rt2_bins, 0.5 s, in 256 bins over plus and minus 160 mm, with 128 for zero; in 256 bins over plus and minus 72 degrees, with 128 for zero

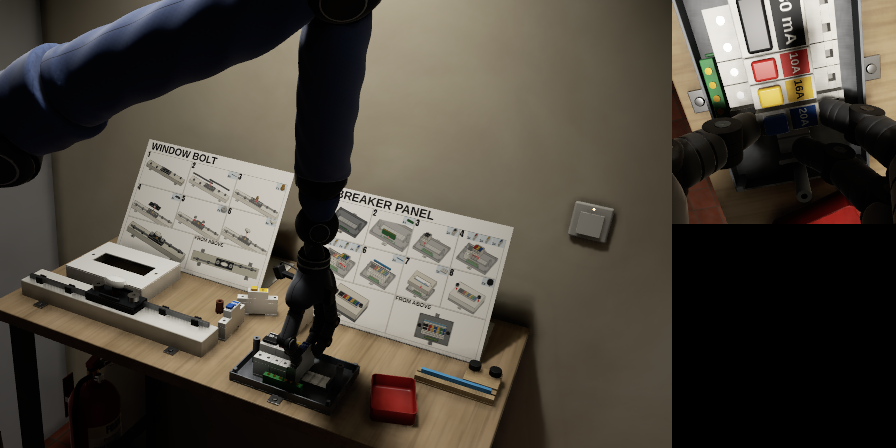R 149 -734 76, 3 -1 -100, 71 -70 2, 30, tips 0 -28 176, 15 32 179, -15 17 175. Base. Camera -966 -582 829, 90 -15 -40, -12 -99 9

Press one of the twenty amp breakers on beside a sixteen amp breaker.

0 128 129 126 128 128 128 229 128 128 128 128 128 128 128 128 128 128 128 128
